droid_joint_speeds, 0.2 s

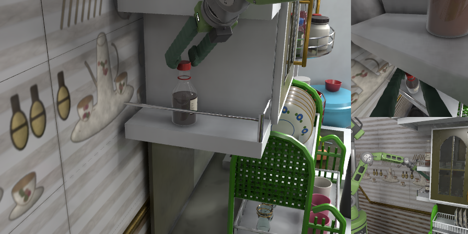R joints -50 20 82 -20 26 25, 633 596 162, 63 51 -59, 63 -78 0, 30. Torso joints 221. Camera -291 288 432, 87 31 -39, 33 -94 -1

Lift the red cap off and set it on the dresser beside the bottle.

[-0.04, -0.05, 0.08, -0.36, 0.01, 0.42, 0.86, 0.000]
